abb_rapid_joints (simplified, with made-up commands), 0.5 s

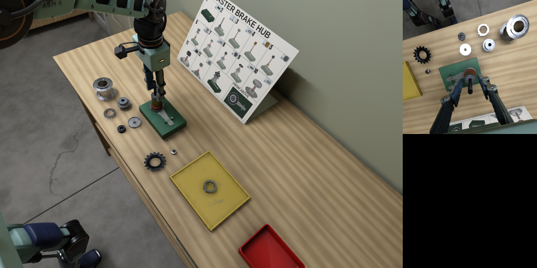R joints -11 46 12 77 -9 58 26, 591 190 974, -1 0 -100, 3 100 0, 47. Torso joints 412. Base. Camera 317 -296 1573, 40 37 -84, 77 -64 8
MoveAbsJ [-11.4,46.1,11.5,77.1,-9.4,58.1,25.9], v10, fine, tool0;
g_MoveTo 46.9;
Set_torso [412.0];
Set_base [0.0,0.0,0.0];

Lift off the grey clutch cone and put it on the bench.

MoveAbsJ [-11.6,47.7,11.2,77.9,-9.6,55.4,26.1], v50, fine, tool0;
